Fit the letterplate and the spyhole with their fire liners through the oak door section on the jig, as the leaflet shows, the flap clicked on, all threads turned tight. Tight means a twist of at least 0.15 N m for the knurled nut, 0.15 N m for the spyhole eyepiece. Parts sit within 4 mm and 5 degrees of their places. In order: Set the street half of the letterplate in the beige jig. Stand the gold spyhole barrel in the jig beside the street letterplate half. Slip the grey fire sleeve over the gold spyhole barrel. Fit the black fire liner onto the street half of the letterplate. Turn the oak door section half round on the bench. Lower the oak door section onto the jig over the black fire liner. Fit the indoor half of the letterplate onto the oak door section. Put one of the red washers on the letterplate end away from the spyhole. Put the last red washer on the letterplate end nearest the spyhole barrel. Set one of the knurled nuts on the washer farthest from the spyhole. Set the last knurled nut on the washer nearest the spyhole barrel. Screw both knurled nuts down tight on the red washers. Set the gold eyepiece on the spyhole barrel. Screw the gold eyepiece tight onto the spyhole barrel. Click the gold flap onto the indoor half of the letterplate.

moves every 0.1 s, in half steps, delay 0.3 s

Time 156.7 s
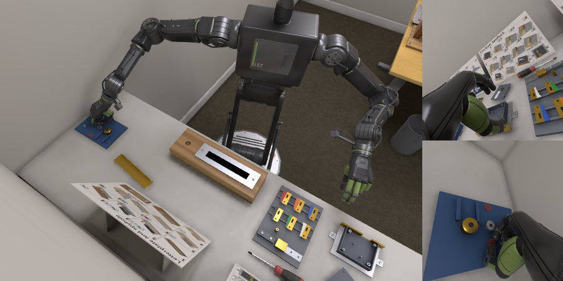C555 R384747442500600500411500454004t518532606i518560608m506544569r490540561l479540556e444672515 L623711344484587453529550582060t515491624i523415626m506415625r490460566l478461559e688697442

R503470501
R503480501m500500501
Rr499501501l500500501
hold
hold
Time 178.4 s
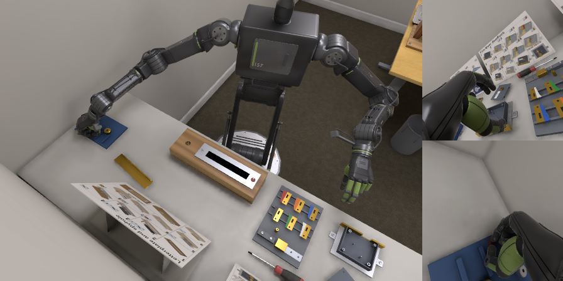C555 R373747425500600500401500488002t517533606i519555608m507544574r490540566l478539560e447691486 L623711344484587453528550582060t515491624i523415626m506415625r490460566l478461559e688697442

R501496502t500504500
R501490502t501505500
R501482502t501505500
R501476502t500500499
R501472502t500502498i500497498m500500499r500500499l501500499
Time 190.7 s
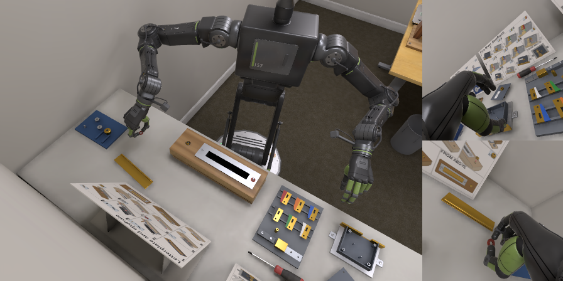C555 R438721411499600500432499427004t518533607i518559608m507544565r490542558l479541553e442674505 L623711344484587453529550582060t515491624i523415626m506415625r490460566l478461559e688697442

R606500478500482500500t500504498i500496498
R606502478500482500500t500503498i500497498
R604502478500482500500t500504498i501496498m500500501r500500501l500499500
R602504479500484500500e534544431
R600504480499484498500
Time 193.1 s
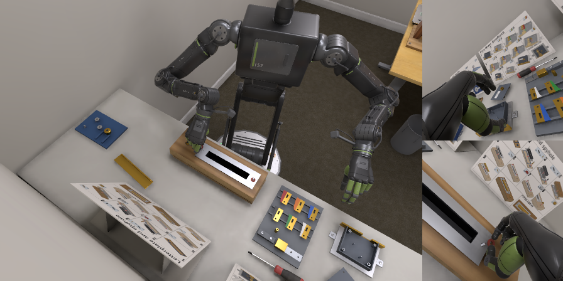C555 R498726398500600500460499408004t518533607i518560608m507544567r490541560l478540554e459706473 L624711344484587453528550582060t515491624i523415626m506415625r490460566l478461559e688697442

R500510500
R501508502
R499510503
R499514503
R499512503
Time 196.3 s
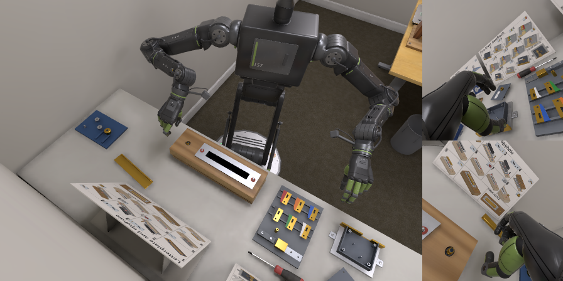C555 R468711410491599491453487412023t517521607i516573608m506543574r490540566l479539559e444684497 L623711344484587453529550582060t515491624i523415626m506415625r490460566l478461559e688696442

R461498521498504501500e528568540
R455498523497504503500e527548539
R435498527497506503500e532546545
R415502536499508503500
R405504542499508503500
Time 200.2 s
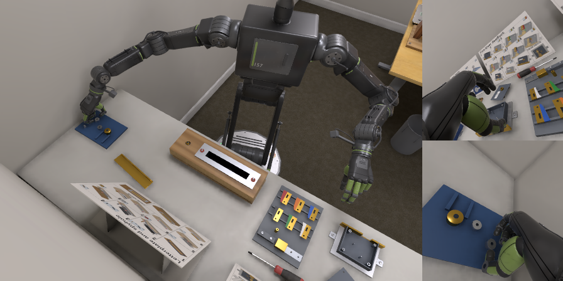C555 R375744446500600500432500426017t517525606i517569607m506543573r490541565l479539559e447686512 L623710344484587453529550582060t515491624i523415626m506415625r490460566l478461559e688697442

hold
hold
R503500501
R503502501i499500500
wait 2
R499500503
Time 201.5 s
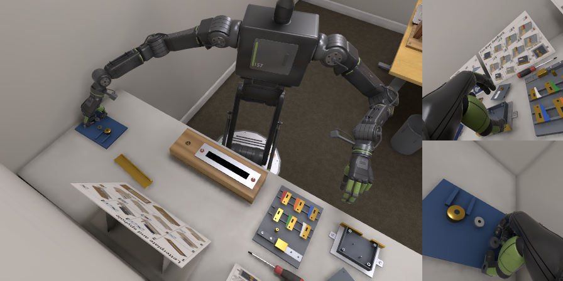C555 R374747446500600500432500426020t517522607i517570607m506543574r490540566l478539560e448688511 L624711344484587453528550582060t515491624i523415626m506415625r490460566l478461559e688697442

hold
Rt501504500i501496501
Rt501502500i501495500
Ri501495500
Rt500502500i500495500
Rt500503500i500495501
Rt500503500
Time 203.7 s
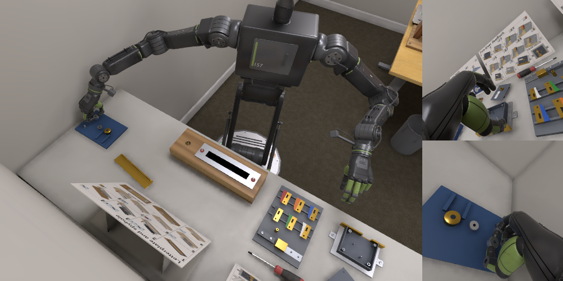C555 R374741446500600500432500426007t518531606i518562608m506543565r490540558l479540553e447685513 L623710344484587453529550582060t515491624i523415626m506415625r490460566l478461559e688697442

R504494500
R515482494500496500500m500501499r500501499
R533472486500492500500
R562472472500484500500e509498527
R586476462500476500500e512504528
R596476455500472500500e512506523
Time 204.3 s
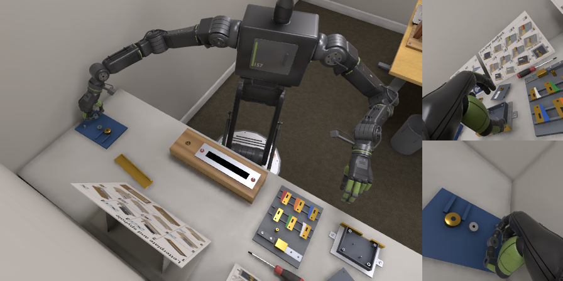C555 R375739446500600500433500426008t518531606i518562608m506545563r490542556l478542551e447684513 L623710344484587453529550582060t515491624i523415626m506415625r490460566l478461559e688697442

R597476453500472500500e509504516
R597476453499472498500e505500511
R598476455499472498500e502500506
R598476455499472498500e498496501
R598478455499472498500e494490496
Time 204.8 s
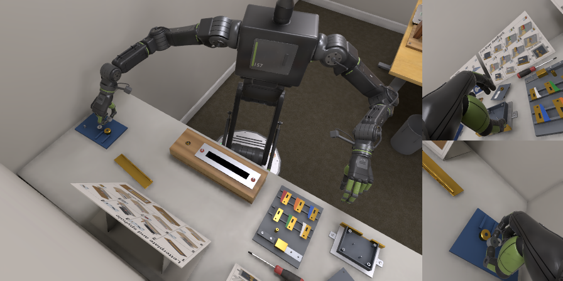C555 R396732435499600500450500413008t518531607i518562608m506545563r490542556l478542551e450685520 L623710344484587453529550582060t515491624i523415626m506415625r490460566l478461559e688697442

R597478453499472498500e489486489
R597478453497474499500e487482484
R598478455497474499500
R595480454500472500500
R597482453500472500500
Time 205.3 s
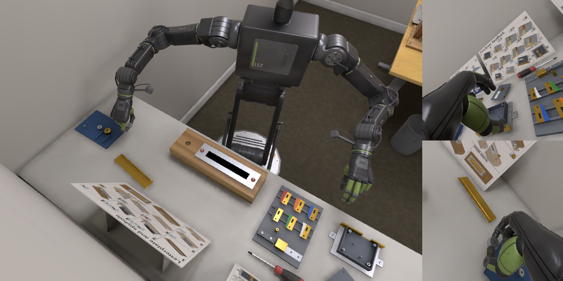C555 R423727423499600500475500403008t518531607i518562608m506545563r490542556l478542551e448683519 L623711344484587453529550582060t515491624i523415626m506415625r490460566l478461559e688697442

R594482454497472499500e470430454
R573488467497478499500
R548492480499486498500e487462469
R538494482499490498500e497514477
R538492482499490498500
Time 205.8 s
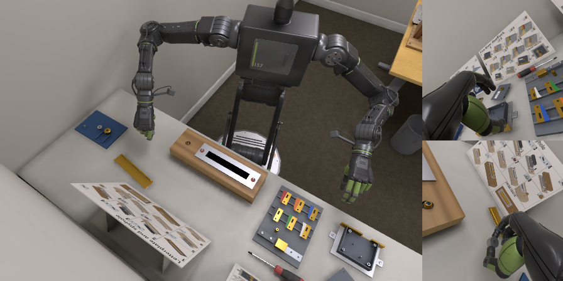C555 R449722410499600499500499400008t518531607i518562608m506545563r490542556l478542551e442671510 L623711344484587453528550582060t515491624i523415626m506415625r490460566l478461559e688697442

R542494480499488498500
R561494470498482501500
R587492459498476501500
R600490454500472500500
R602490453500472500500
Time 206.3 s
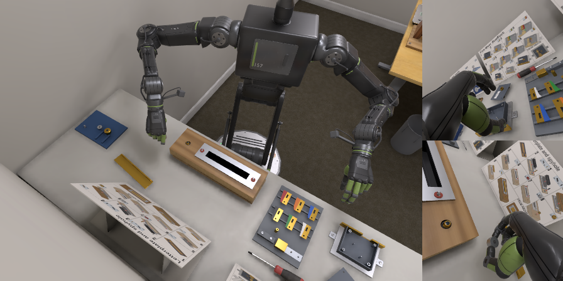C555 R461721405500600499512499401008t518531607i518562608m506545563r490542556l478542551e441674503 L623711344484587453529550582060t515491624i523415626m506415625r490460566l478461559e688697442

R600494454498472501500
R598496455498472501500
R598496455500472500500
R598498455500472500500
R599500456500472500500
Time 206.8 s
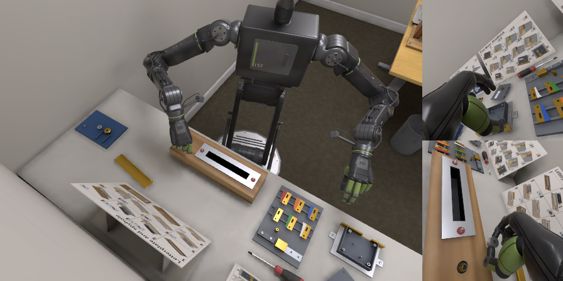C555 R487720392500600499536499407008t518531607i518562608m506545563r490542556l478542551e448693481 L624711344484587453528550582060t515491624i523415626m506415625r490460566l478461559e688697442

R599502456497472499500
R598502455497472499500
R596502455500472500500
R597500457500472500500
R597500457497472499500
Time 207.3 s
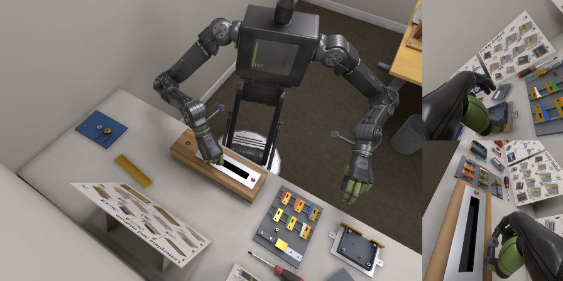C555 R513720380500600499559499420008t518531607i518562608m506545563r490542556l478542551e461700457 L624711344484587453528550582060t515491624i523415626m506415625r490460566l478461559e688697442

R595502458497474499500
R588502461498476501500
R564510471498482501500
R536518483499488498500
R513514495
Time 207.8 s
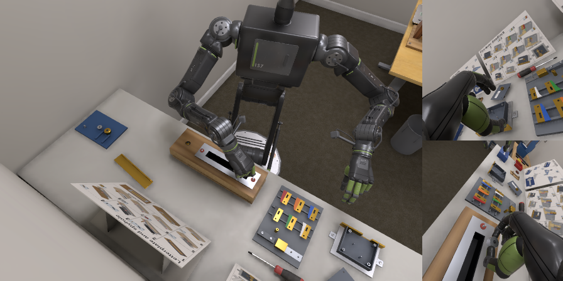C555 R540721367500600499578499438008t518531607i518562608m506545563r490542556l478542551e479700437 L624711344484587453528550582060t515491624i523415626m506415625r490460566l478461559e688697442

R503504501
hold
hold
hold
hold
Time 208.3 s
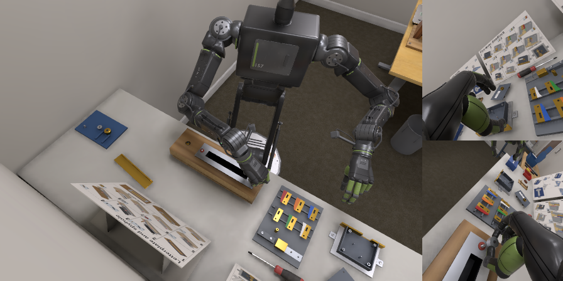C555 R550725362501600499584499446008t518531607i518562608m506545563r490542556l478542551e487699432 L624711344484587453528550582060t515491624i523415626m506415625r490460566l478461559e688697442

R497498503
R495498504
R495498504
hold
hold
R499506507
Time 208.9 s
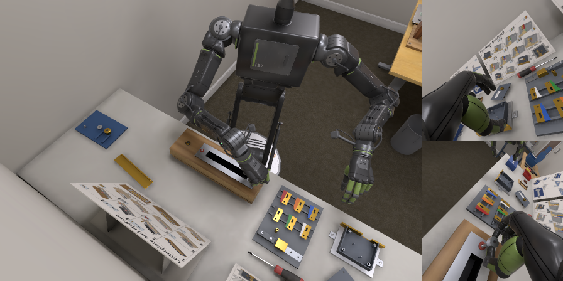C555 R550725362501600499584498446008t518531607i518562608m506545563r490542556l478542551e487700432 L624711344484587453528550582060t515491624i523415626m506415625r490460566l478461559e688697442

R501514513499500498500
R500514511
R498510505497500499500
R499508503
R499508503
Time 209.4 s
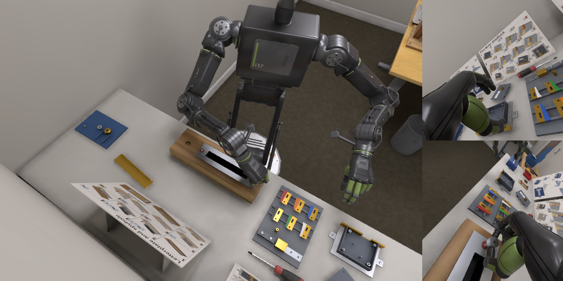C555 R550727364502600499584498445008t518531607i518562608m506545563r490542556l478542551e486701433 L624711344484587453528550582060t515491624i523415626m506415625r490460566l478461559e688697442

R499510503
R499510503502506499500
R497506503502544499500
R497500503499584498500
R497500503499604498500
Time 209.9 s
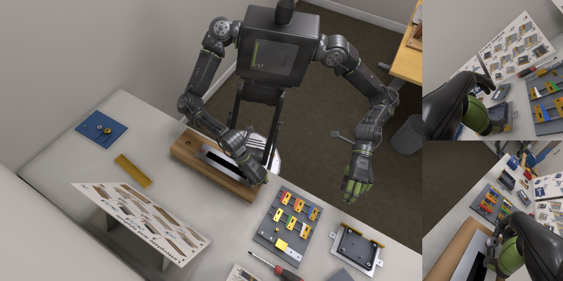C555 R550730364502600498583497445008t518531607i518562608m506545563r490542556l478542551e486702435 L624711344484587453528550582060t515491624i523415626m506415625r490460566l478461559e688697442

R499498503499606498500
R499496503499572498500
R499496503497530499500
hold
hold
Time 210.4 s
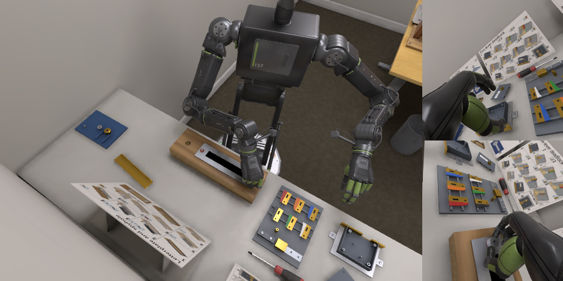C555 R549731364502600498522498402008t517531607i518562608m506545563r490542556l478542551e491710439 L624711344484587453528550582060t515491624i523415626m506415625r490460566l478461559e688697442

Rt501504499i501494497r500501500
Rt500501500i500498499
Rt500499500i500501500r500499500
Rt500497501i500503500r500499500
Rt499495500i499505500
Rt499493499i499507499m500499505r500498502l501498502
Rt500496499m500499506r500499506l501498506
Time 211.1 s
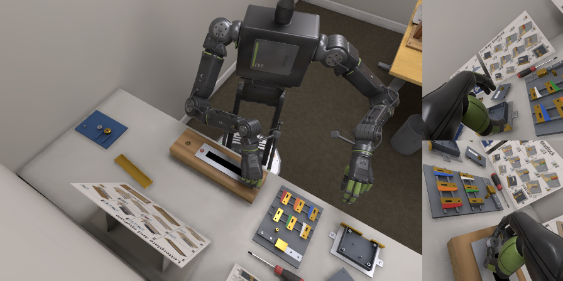C555 R549731364502600497516497401010t517529607i518563608m506545563r490542556l478542551e493711439 L624711344484587453528550582060t515491624i523415626m506415625r490460566l478461559e688697442

Ri500502500m500500506
Rt500501500m500500506r500500503
Rt500501500m500499505r500500502l500500502
R499496503m500499504r500500502l500500502
R499478503r500500502
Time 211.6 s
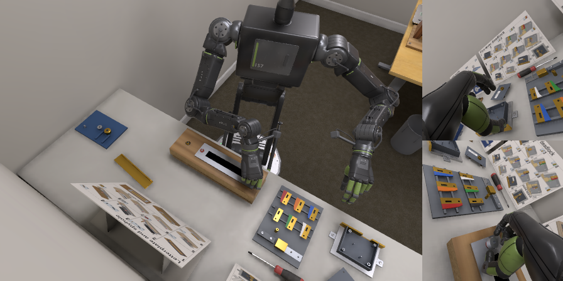C555 R549731364502600497516497401019t517523607i517570607m506544569r490541562l479539556e493711439 L624711344484587453528550582060t515491624i523415626m506415625r490460566l478461559e688697442

R499456503r500500502l500500502
R498446501r500500502
R499450503
R499468503
hold
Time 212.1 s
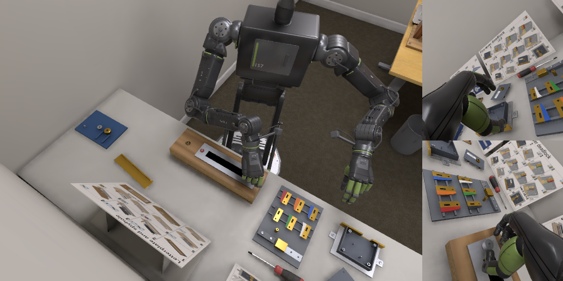C555 R549725364502600497516497401017t517524607i517569608m506543574r490540565l479539559e494709438 L624711344484587453528550582060t515491624i523415626m506415625r490460566l478461559e688697442

hold
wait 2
Rt501498503i499503505m500500503
Rt501490512i500514514m499503519
Rt502477517i502526516m498522541
Rt498469512i505528510m500547545
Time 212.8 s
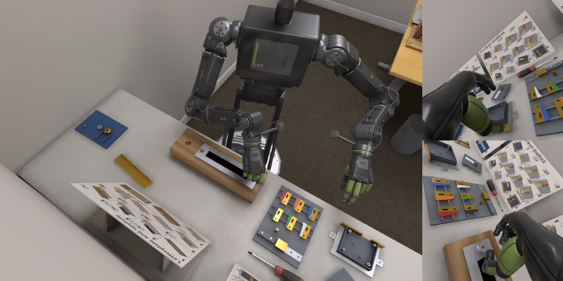C555 R549719364502600497516497401017t517524607i517569608m506543574r490540566l479539560e494707435 L624711344484587453528550582060t515491624i523415626m506415625r490460566l478461559e688697442

Rt498476504i506520502m501550528
Rt497488499i505508499m502541508
Rt499495499i503503499m501521500
hold
hold
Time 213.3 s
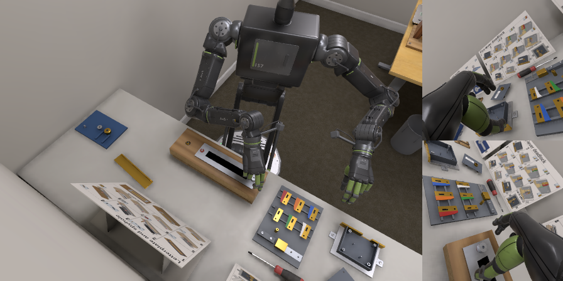C555 R549720364502600498516497401092t516491624i522604625m506591626r490540566l479539560e494707435 L624711344484587453528550582060t515491624i523415626m506415625r490460566l478461559e688697442

R495498504t500502501i500498501m500498500
R477496512496502502500t500511501i500484501m500487500e475496508
R453496522493506503500t500512501i500485501e455500523
R428494535488510503500t500513501i500489500m500488500
R412494543486512504500i500489499m500488500
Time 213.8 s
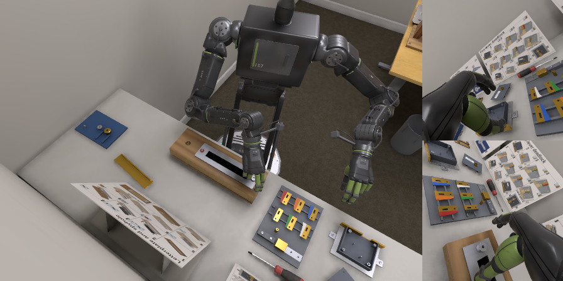C555 R548719365501600497515496401095t515491624i524600626m506601625r490540566l479539560e492707436 L624711344484587453528550582060t515491624i523415626m506415625r490460566l478461559e688697442

R404494545485512506500i500488500m500488500
R402494545485512506500t499502498i500488500m500488500
R402494545485512506500t500507499i500495500m500495500
R402494545485512506500t500510500i500497500m500495500
R400496546485512506500t500511500
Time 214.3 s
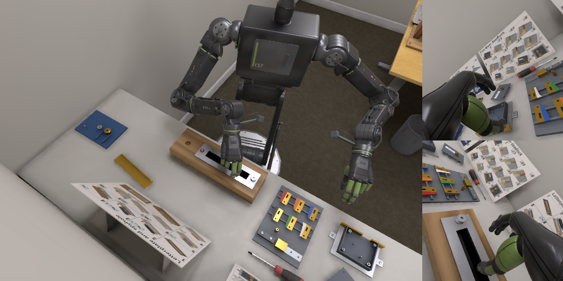C555 R527718373496599485506485401062t515504625i524580625m506582625r490540566l479539560e478709448 L624711344484587453528550582060t515491624i523415626m506415625r490460566l478461559e688697442

R400496546487512505500i500494499m500494499r500500499l500500499
R401496544487512505500t500503500i500499500m500499500r500500501l501500500e437462593
R401498544489512505500t500509498i500496499m500496499r500500499l500500499e441450596
R399500544491514504500t500501500i500502501m500502501r500500501l500499500e448440598
R399500544493514503500
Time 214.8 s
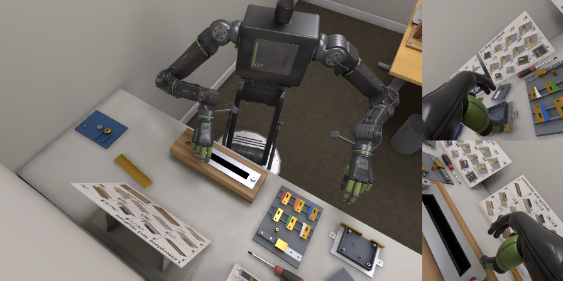C555 R500717385488595472497472404042t515517625i524573625m506574625r490540565l478539559e459706472 L624711344484587453528550582060t515491624i523415626m506415625r490460566l478461559e688696442

R400502546494514502500
R404502545496512500500i500501500
R416500537497510499500l500501500e469382554
R429500532500510500500e475376528
R435500527500510500500e481352501
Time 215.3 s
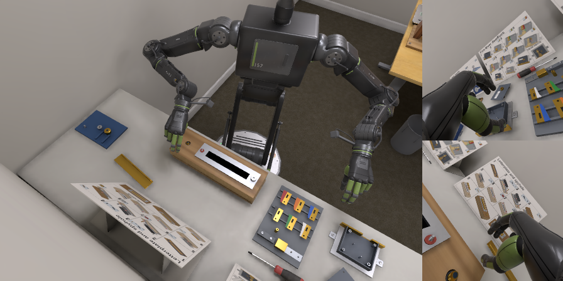C555 R473717396482593467486464408042t515519624i524575626m506576626r490540566l478538559e445688498 L623711344484587453529550582060t515491624i523415626m506415625r490460566l478461559e688697442

R430502529499508498500e492330482
R413502536501510497500e507350486
R401502544505514496500e516394498
R398504547506514493500
R400508546508514492500
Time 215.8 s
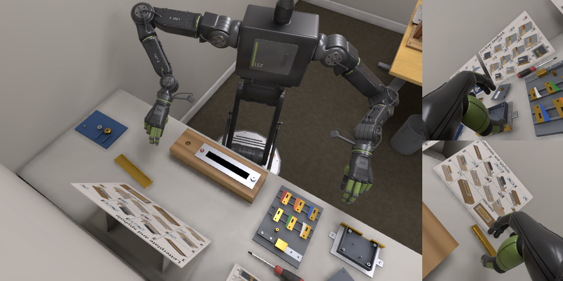C555 R453718404481593468479464409042t515518625i524575626m506576626r490540566l478539559e439650504 L624710344484587453528550582060t515491624i523415626m506415625r490460566l478461559e688697442

R399510544511514491500
R399510542513514490500
R400510542513512490500
R403512543513512490500
R402510541512512488500
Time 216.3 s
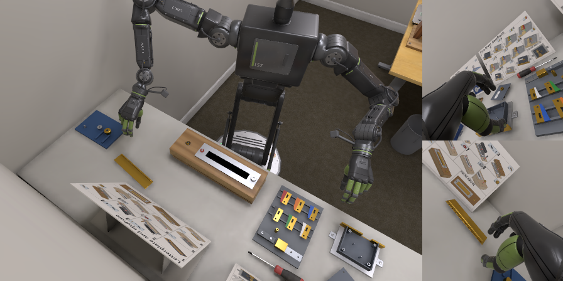C555 R426721416484596477465473410042t515518625i524575626m506576626r490540566l478539559e443632506 L623711344484587453529550582060t515491624i523415626m506415625r490460566l478461559e688697442

R402508541512512488500
R400510542513514490500
R402510541513514490500
R408510539513512490500e490522450
R432516529510508494500e490532465
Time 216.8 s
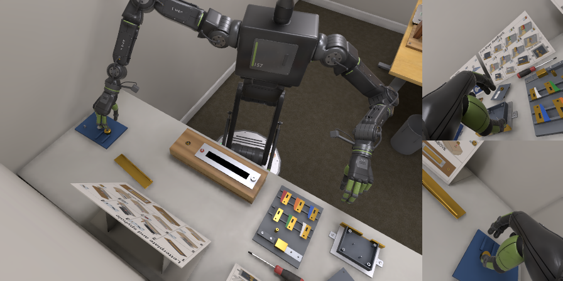C555 R399725427493599490453488413042t515518625i524575626m506576626r490540566l478539559e443629501 L623711344484587453529550582060t515491624i523415626m506415625r490460566l478461559e688697442

R460526519506506498500e490536480
R484520509e492526492
R498506505e496512500
R503496501501500502500e500500500
R503496501
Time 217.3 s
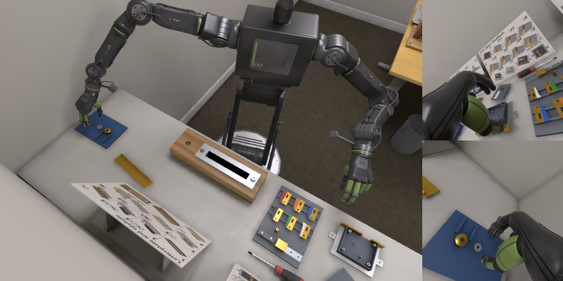C555 R380731434500600500445500416042t515518625i524575626m506576626r490540566l478539559e441635490 L623711344484587453529550582060t515491624i523415626m506415625r490460566l478461559e688697442

R503496501500500500500
hold
R503498501t500503500i500497500m500497500
R504508500t500507499i500496499m500496499r500500499
R507522497t500501500i500498500m500498500
R509534496t500508499i499496500m500496499
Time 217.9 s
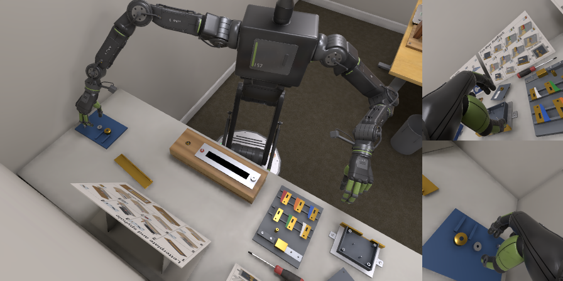C555 R380731435500600500445500416042t515518625i524575626m506576626r490540566l478539559e440636490 L623711344484587453529550582060t515491624i523415626m506415625r490460566l478461559e688697442

R509540496t500499500i500499500m500499500
R508538499500500500500t500499500
R504530500
R501516502
Rr500500501
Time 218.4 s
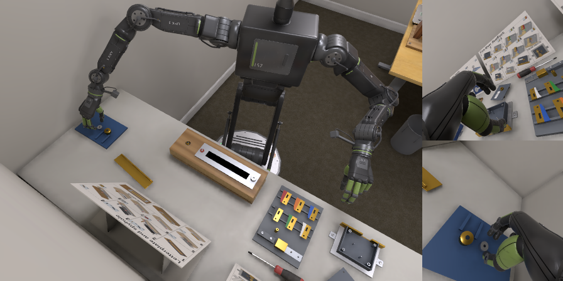C555 R382738434500600500445500416031t515525624i523570625m506571625r490540566l478539559e439642489 L623711344484587453529550582060t515491624i523415626m506415625r490460566l478461559e688697442

hold
R503496501
Rt500502500i500498500m500498500
Rt500504500i500496500m500495500
Rt500504500i500496500
Rt500504500i500496500m500495500
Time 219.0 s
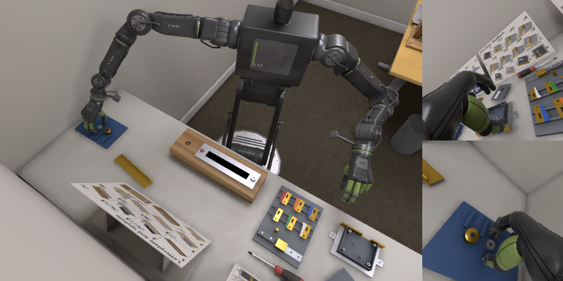C555 R382743434500600500445500416034t515522624i524571625m506571625r490540566l478539559e439645489 L623711344484587453529550582060t515491624i523415626m506415625r490460566l478461559e688697442

Rt500503500i500496500m500495500
Rt500503500i500496500m500495500
Rt500504500i500496500m500495500
Rt500504500i500496500m500495500
Rt500499500i500496500m501500500
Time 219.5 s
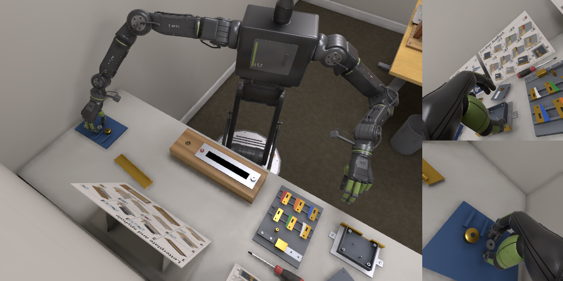C555 R382743434500600500445500416021t515528624i524565625m506563625r490540566l478539559e439645489 L623711344484587453529550582060t515491624i523415626m506415625r490460566l478461559e688697442

Ri500495500m500501499
Rt500502500i499500500m500498499
Rt501511498i499498499m499494499r500500498l501500499
Rt501514496i499497498m499493498r500500497l501500497
R503488501t501512497
